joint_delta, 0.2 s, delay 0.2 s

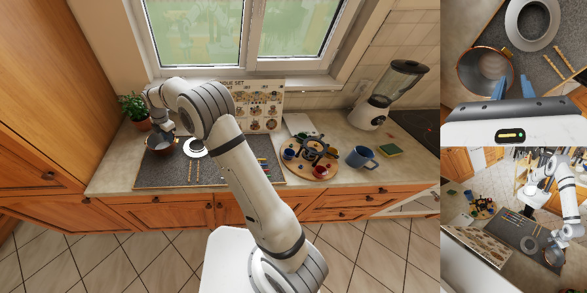R joints -48 44 73 0 63 77, 499 481 131, 0 0 -100, -50 -87 0, 31. Torso joints 558. Base. Camera 2 161 686, 66 9 -75, 13 -99 0

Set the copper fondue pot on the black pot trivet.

R501501503500494500500 B500500500
